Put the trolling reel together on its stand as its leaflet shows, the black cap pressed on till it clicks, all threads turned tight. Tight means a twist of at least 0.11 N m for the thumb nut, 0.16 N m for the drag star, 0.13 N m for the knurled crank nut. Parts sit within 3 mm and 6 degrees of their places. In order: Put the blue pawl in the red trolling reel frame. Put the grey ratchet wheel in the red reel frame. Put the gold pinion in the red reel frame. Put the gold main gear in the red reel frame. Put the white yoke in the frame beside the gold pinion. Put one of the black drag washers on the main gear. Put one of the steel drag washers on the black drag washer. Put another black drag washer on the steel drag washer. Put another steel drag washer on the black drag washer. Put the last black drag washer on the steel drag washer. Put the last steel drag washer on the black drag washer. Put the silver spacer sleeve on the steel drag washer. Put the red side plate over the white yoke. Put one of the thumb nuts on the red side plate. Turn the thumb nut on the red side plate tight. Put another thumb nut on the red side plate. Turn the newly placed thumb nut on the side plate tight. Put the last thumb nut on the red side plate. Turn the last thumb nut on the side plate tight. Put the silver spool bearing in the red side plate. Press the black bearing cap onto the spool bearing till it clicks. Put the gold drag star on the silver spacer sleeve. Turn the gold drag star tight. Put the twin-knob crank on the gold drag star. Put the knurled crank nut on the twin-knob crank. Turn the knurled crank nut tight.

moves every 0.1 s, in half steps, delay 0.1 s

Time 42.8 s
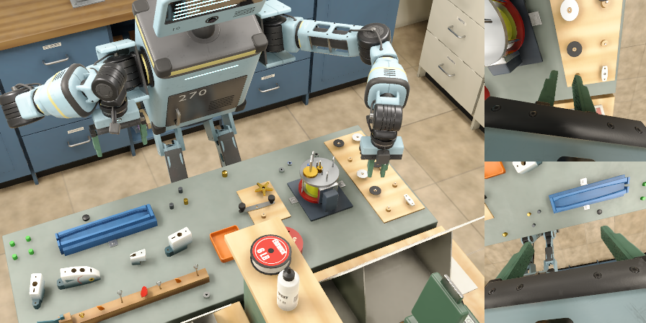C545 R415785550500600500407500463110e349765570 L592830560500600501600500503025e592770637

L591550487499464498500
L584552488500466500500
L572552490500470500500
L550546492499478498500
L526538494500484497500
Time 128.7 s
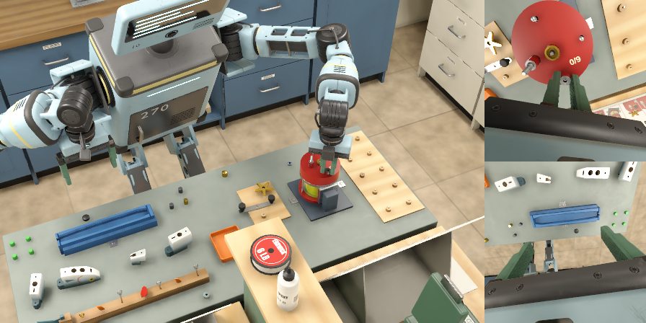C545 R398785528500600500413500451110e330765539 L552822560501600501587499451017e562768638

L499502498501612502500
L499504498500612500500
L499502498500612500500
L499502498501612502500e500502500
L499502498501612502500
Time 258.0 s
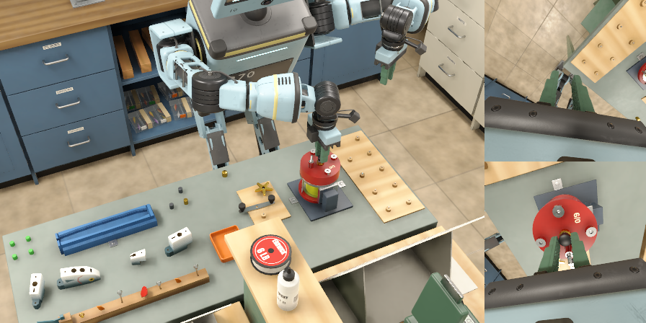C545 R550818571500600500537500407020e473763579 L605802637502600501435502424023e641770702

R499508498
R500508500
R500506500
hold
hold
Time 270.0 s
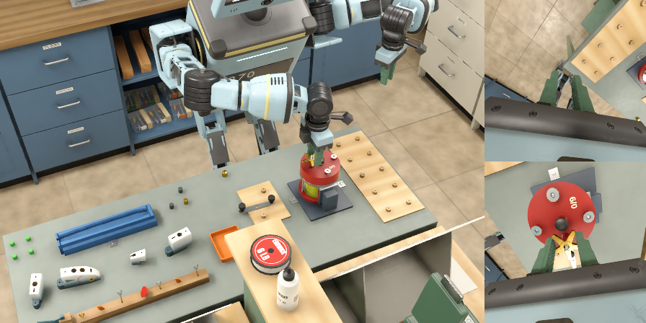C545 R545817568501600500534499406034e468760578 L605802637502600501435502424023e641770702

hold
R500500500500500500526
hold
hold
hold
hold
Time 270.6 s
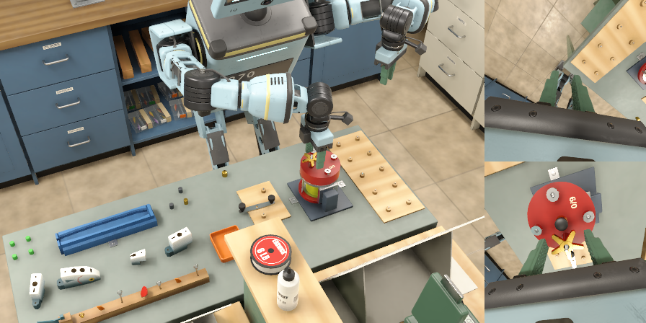C545 R545817568501600500534499406060e468760578 L605802637502600501435502424023e641770702

R497502505
R493506511498498501500
R480504504498488501500
R462502492500476500500
R453500490500468500500
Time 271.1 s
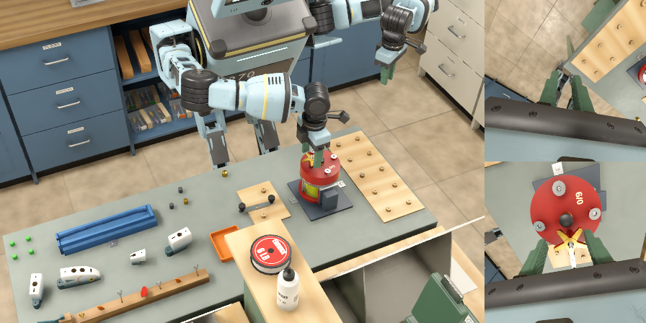C545 R542818569500600499540499409060e466760577 L605802637502600501435502424023e641770702

R451500497501466502500
R456500510501466502500
R464500522500466500500
R473500530500466500500
R485500533501466502500
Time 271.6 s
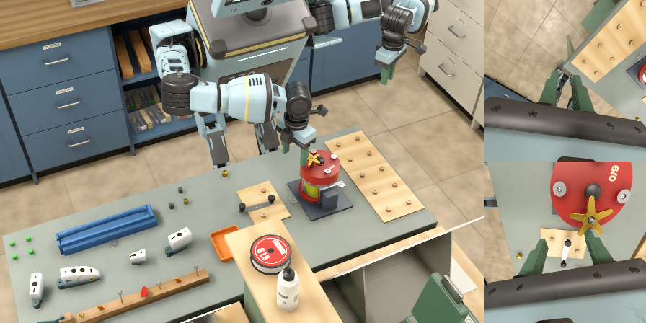C545 R530818573500600499570499429060e452760574 L605802637502600501435502424023e641770702

R500500531501466502500
R513500528500466500500
R524500519500466500500
R532500510501466502500
R536500494500466500500
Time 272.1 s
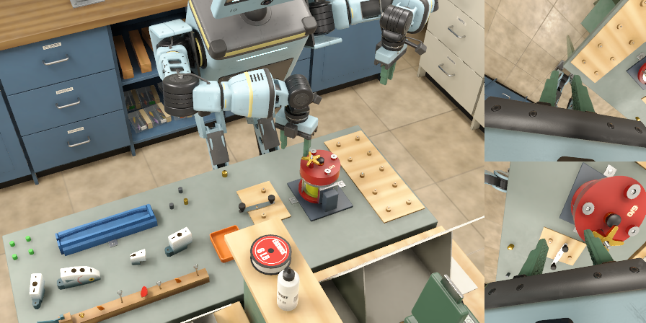C545 R533818579500600499589500455060e457761574 L605802637502600501435502424023e641770702

R536500481502466499500
R531500469502466499500
R525500461500466500500
R513500453499466498500
R504500448499466498500
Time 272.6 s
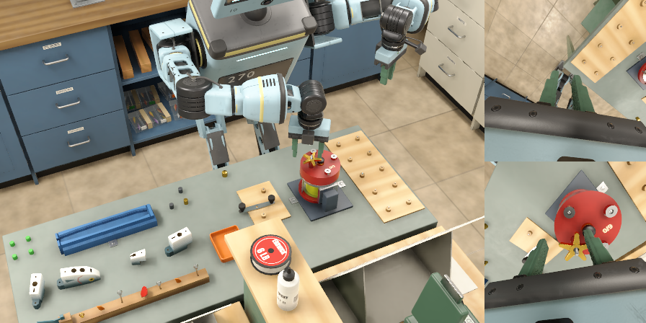C545 R541818570500600500599500487060e463765575 L605802637502600501435502424023e641770702

R491500448499466498500
R479500455499466498500
R469500466498466501500
R464500475498466501500
R461500488500466500500
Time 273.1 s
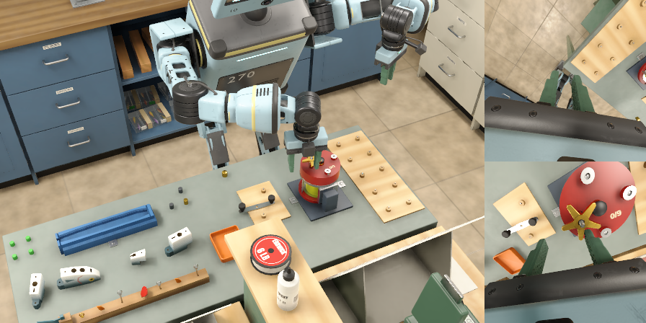C545 R535818559501600500598499521060e458767573 L605802637502600501435502424023e641770702

R463500499500466500500
R472500513500466500500
R481500524500466500500
R493500529500466500500
R505500532500466500500
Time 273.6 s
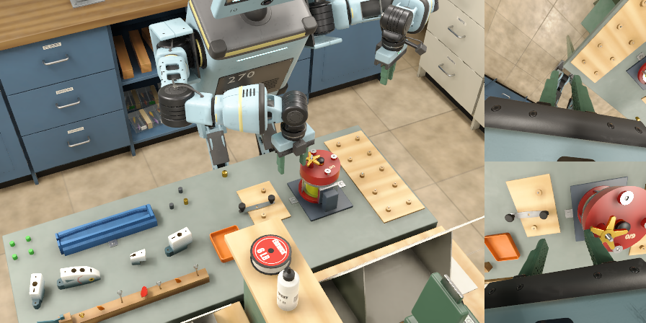C545 R528818563501600500586499551060e451768572 L605802637502600501435502424023e641770702

R520500530501466502500
R532500526501466502500
R541500515500466500500
R546500506500466500500
R549500493500466500500
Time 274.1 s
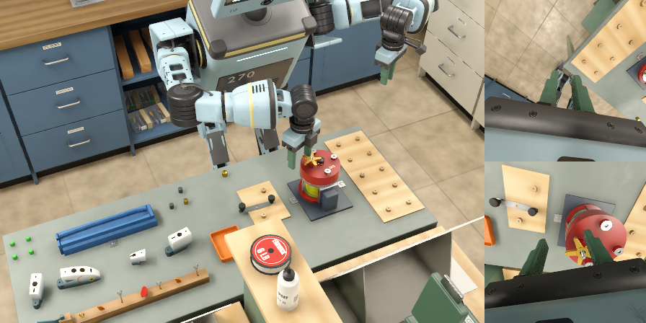C545 R537818568500600500565500576060e460769573 L605802637502600501435502424023e641770702

R549500481502466499500
R540500467500466497500
R529500460499466498500
R517500458500468500500
R506500456500468500500
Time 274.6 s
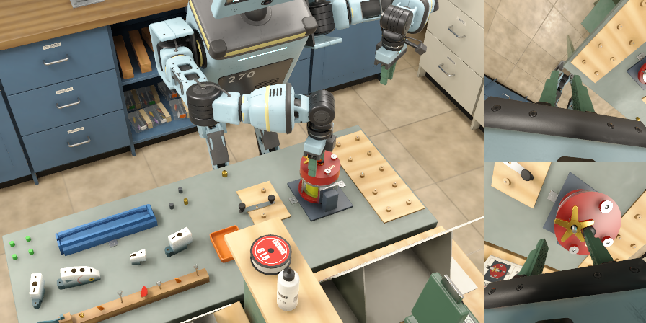C545 R546818559500600501536499593060e471771576 L605802637502600501435502424023e641770702

R494500458499466498500
R484500464497466500500
R474500478498466501500
R471500493500466500500
R471500506500466500500
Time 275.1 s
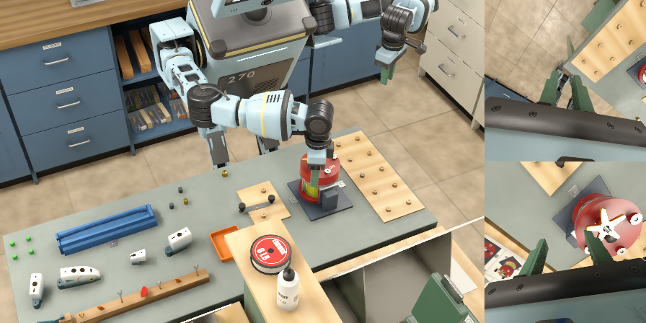C545 R542817552501600500504500600060e468772575 L605802637502600501435502424023e641770702

R473500517500466500500
R482500528500466500500
R492500538500466500500
R506500545500464500500e497496500
R516500544501466502500e509492505
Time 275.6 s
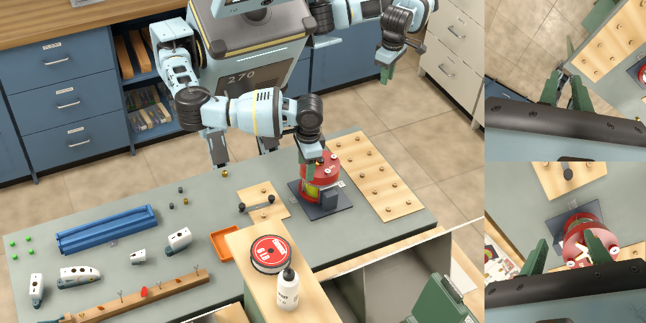C545 R538818560501600500471501596060e462771573 L605802637502600501435502424023e641770702

R529500541501466502500
R541500534500466500500
R546500522502466499500
R549500512500466500500
R547500497500466500500
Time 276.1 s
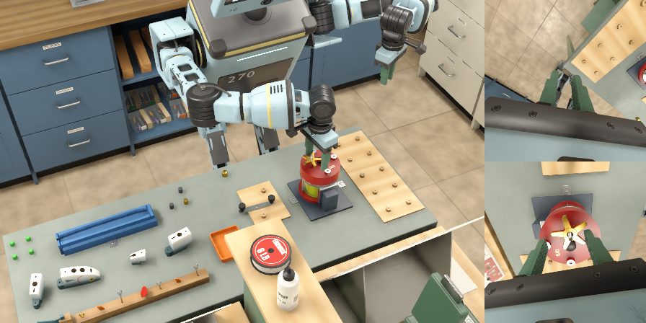C545 R549818568500600500442500581060e473771576 L605802637502600501435502424023e641770702

R543500486500466500500
R532500476500466500500
R521500469500466500500
R509500467499466498500
R496500470499466498500
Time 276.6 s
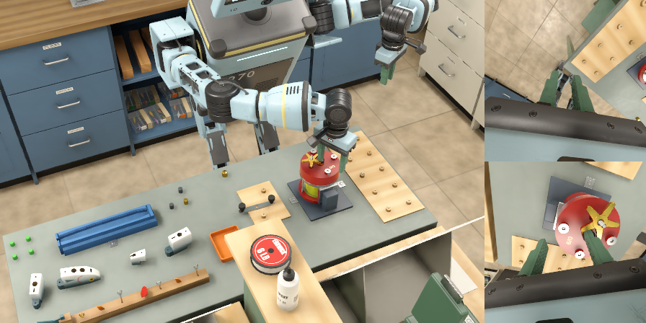C545 R556817561500600500418500557060e482772581 L605802637502600501435502424023e641770702

R482500476500468500500
R473500483500466500500
R465500495500466500500
R462500508500466500500
R464500522500466500500
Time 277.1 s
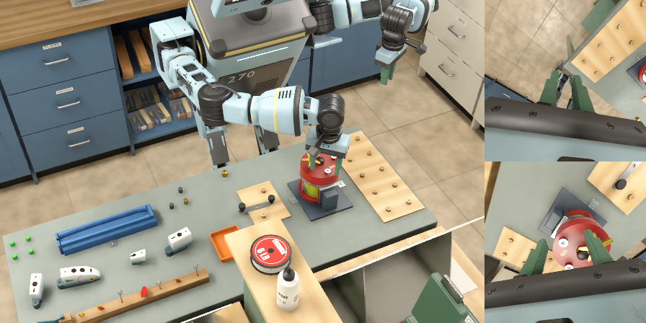C545 R549817559500600500404500528060e475773577 L605802637502600501435502424023e641770702

R468500534500466500500
R477500535500470500500
R489500530501478502500
R495500519501488502500
R499500508
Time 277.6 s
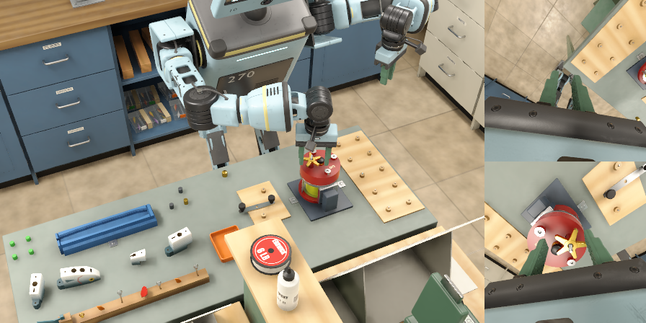C545 R544818566500600500400500505060e468773574 L605802637502600501435502424023e641770702

hold
hold
R495500497
R488502495500500500460
R491502495500500500460
R496500498500500500460
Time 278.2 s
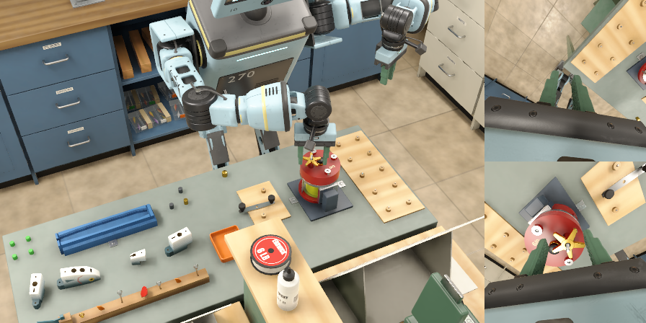C545 R542818566500600500400500505043e466773574 L605802637502600501435502424023e641770702

R500500500500500500463
R498500501
hold
hold
R497500503501540502500
R494500502501578502500
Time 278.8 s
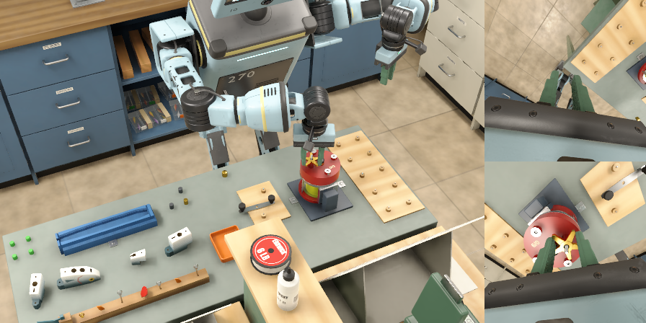C545 R542818566500600500400500509034e466773574 L605802637502600501435502424023e641770702

R493500504500590500500
R494500505501592502500
R494500505501592502500e496486501
R495500507500590500500
R498500507500592500500
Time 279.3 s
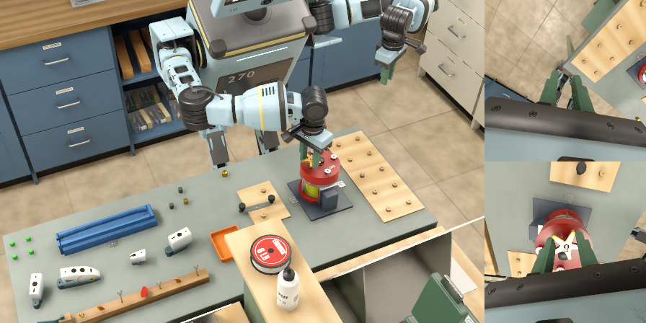C545 R541818567500600500443500582034e464771574 L605802637502600501435502424023e641770702

R498500507500588500500
R499500506500568500500
R500500503500546500500
R500500503500532500500
R501500502500522500500
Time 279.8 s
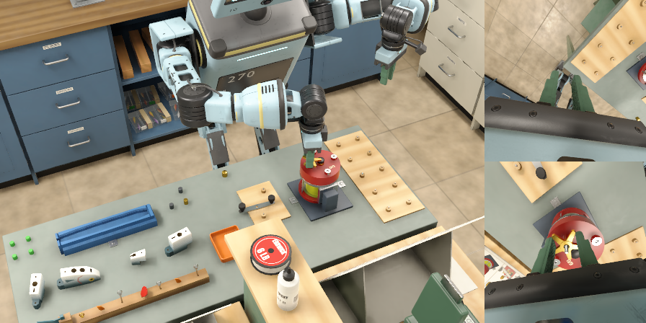C545 R540818568500600500500500600034e464770574 L605802637502600501435502424023e641770702

R501500502500512500500
hold
hold
R500500500500502500512
hold
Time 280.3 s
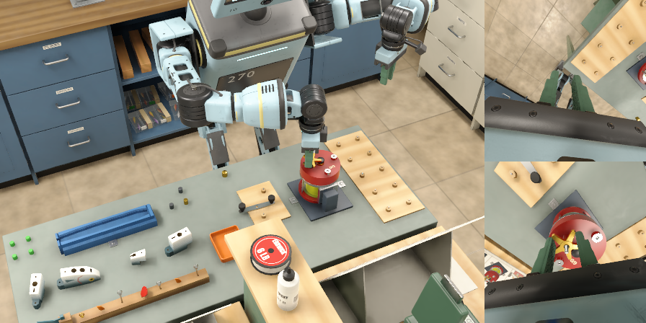C545 R540818568500600500509500600035e464770574 L605802637502600501435502424023e641770702

hold
hold
hold
hold
R494478499500496500500
R483462496500492500482
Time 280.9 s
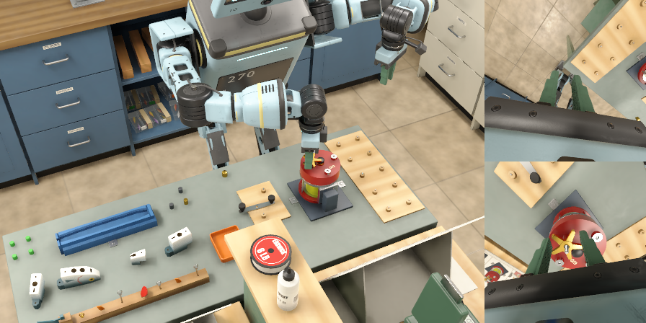C545 R540816568500600500509500600046e463769574 L605802637502600501435502424023e641770702

R455478483500488500500
R427508474500484500500
R415532469502482499500
R419544471502480499500e422522487
R420550472501480502500
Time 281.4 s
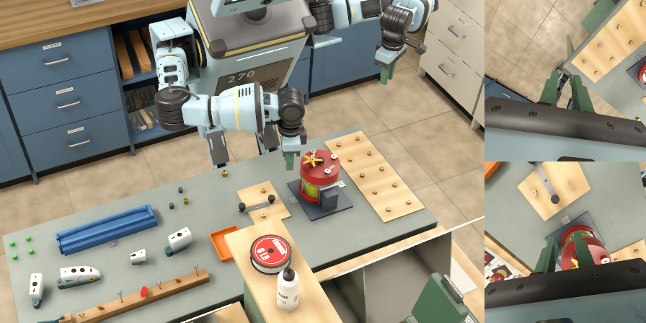C545 R522819562501600501493499600028e445771571 L605802637502600501435502424023e641770702

R424552474500482503500
R431564476500482500500
R442574480500480500500
R461576488500482500500
R478574492500484500500
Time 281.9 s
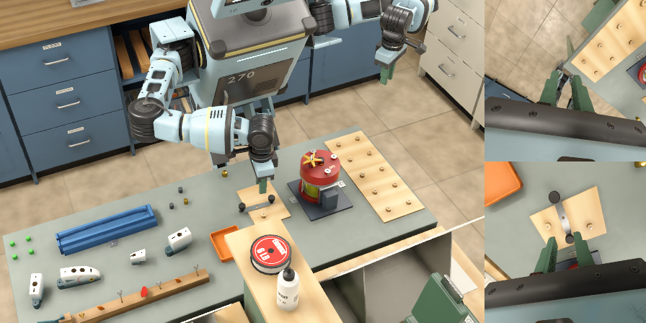C545 R505837556501600501475500597028e429781571 L605802637502600501435502424023e641770702

R490560498500488500500
R499542498500492500500
R500522500
hold
R500500500
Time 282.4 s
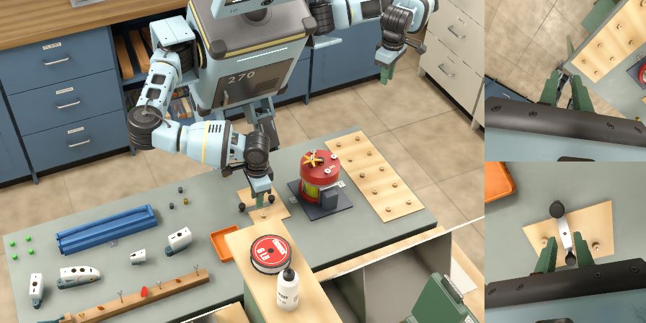C545 R503847556500600501469500595028e428786571 L605802637502600501435502424023e641770702

hold
R500502500
R500512500e503498500
R499522498500500503500
R500526497
R500528500
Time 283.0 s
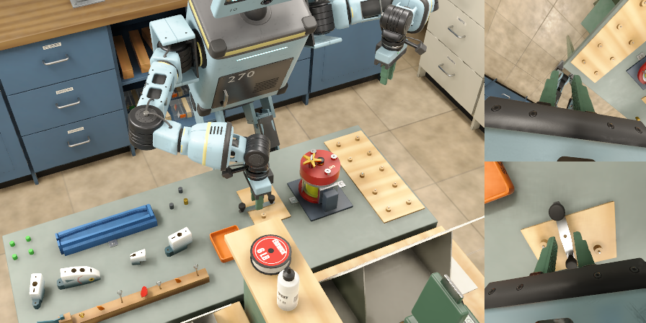C545 R503852555499600501469499595028e429787571 L605802637502600501435502424023e641770702

R500516500
hold
hold
R500500500500500500472
hold
hold
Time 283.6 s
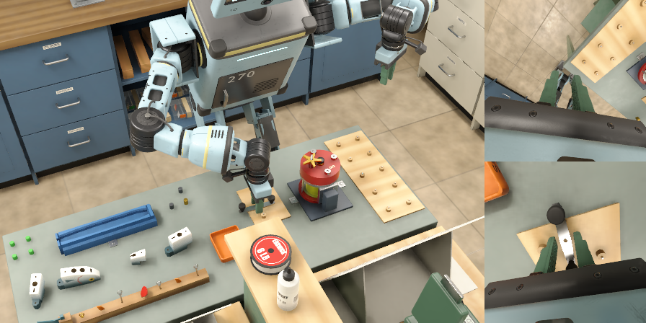C545 R503854555499600500469499595017e429788571 L605802637502600501435502424023e641770702

hold
hold
hold
R500476500
R501448502
R504424502500498500500
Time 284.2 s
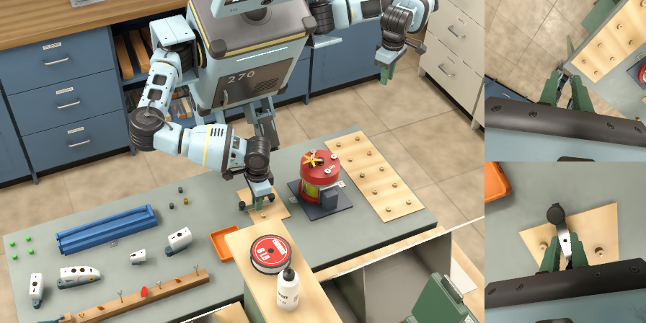C545 R503850555499600500469499595017e429787571 L605802637502600501435502424023e641770702

R508410504
R517402504500498500500
R524404507500496500500e524452501
R535410510e535450502
R546416514500498500500
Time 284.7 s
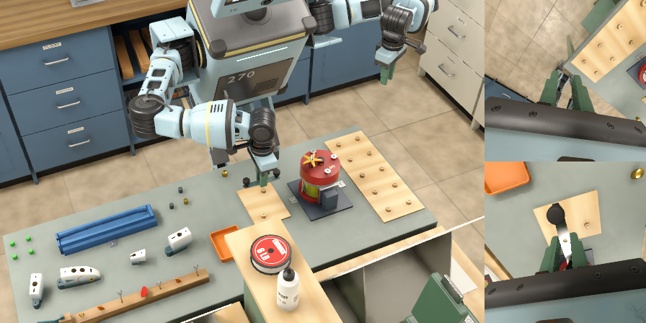C545 R509822557500600500466499594017e433773571 L605802637502600501435502424023e641770702

R562428522500498500500
R574444524500498500500
R584460527500496500500
R591472529
R585486528500498500500
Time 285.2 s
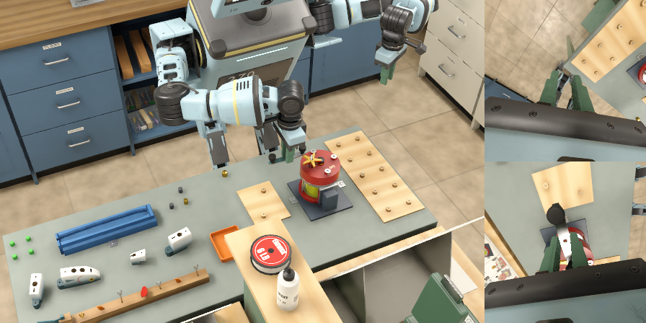C545 R530808564499600501464499593017e455766573 L605802637502600501435502424023e641770702

R574496524
R552508516500498497500
R532518510
R514514504
hold
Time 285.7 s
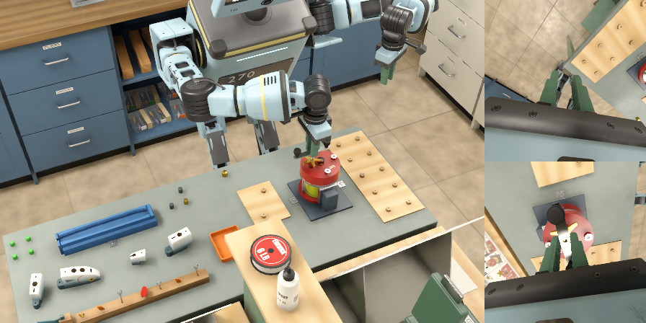C545 R543810568500600501463499593017e466767575 L605802637502600501435502424023e641770702

hold
hold
R499504498
R497510500498498501500
R497512500
R500510500500500500500
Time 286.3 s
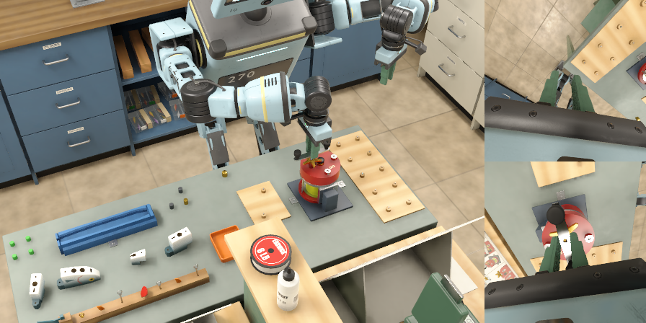C545 R543811568500600500462500592017e467767575 L605802637502600501435502424023e641770702

R500508500
R500510500
R500510500
R500510500
R500510500
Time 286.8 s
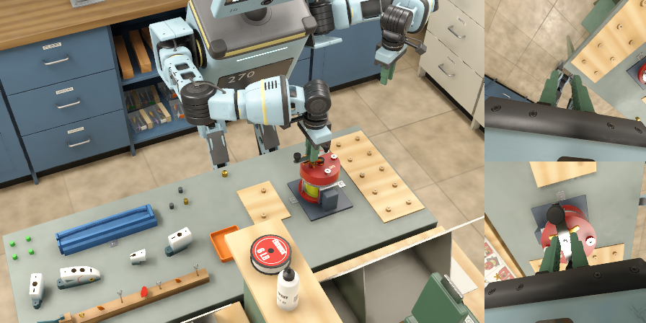C545 R543814568500600500462500593017e466769575 L605802637502600501435502424023e641770702

R500510500
R500506500
hold
hold
R500500500500500500510
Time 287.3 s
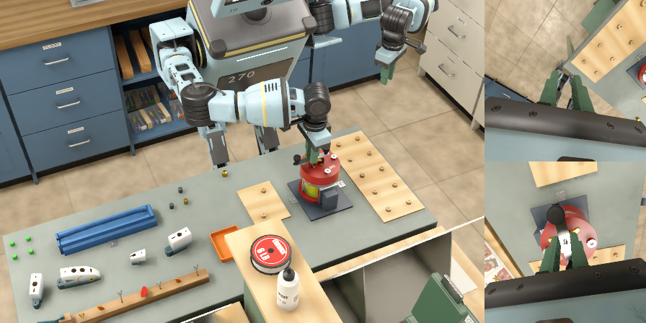C545 R543816568500600500462499593017e466770574 L605802637502600501435502424023e641770702

R500500500500500500506
hold
hold
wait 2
R494472502500492500500
R484448506500482500505e487466503
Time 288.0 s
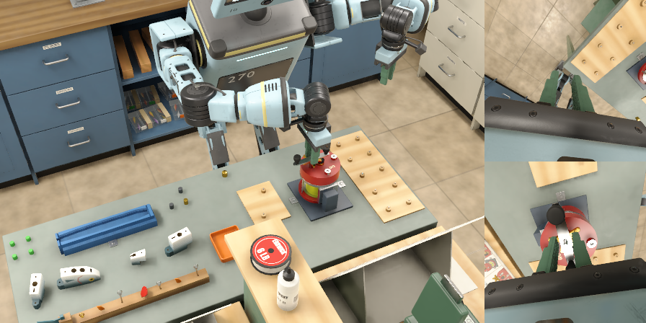C545 R542815568500600501461499592023e466769575 L605802637502600501435502424023e641770702

R454446517500472500500
R422462525500464500500
R403490530500460500500
R400510533500458500500
R399526534501458502500
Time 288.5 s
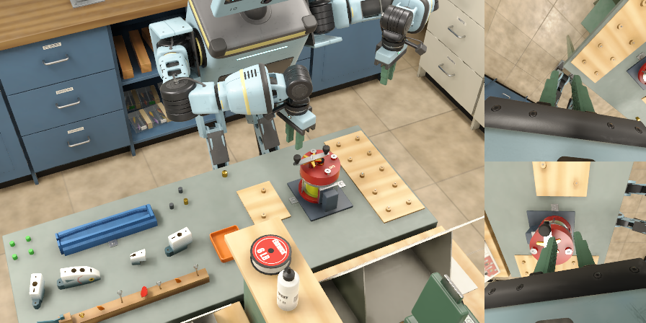C545 R525806574500600500435500576028e446765572 L605802637502600501435502424023e641770702

R401534535501460502500
R403542533501460502500
R406548531501460502500
R410556530501460502500
R415562529501460502500
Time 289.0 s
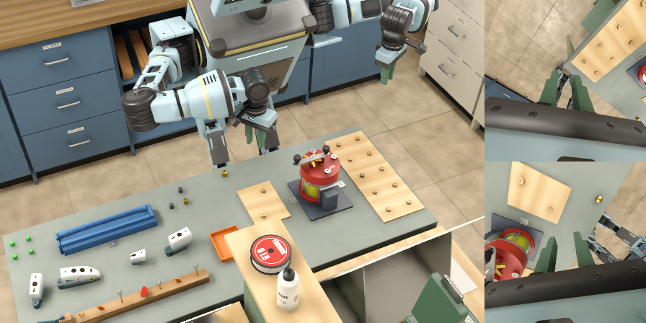C545 R498817584500600500411500545028e420775573 L605802637502600501435502424023e641770702

R424572527501458502500e423540520
R435580522501460502500e434540521
R452586517500462500500e451542519
R468582511500466500500
R482570507501472502500
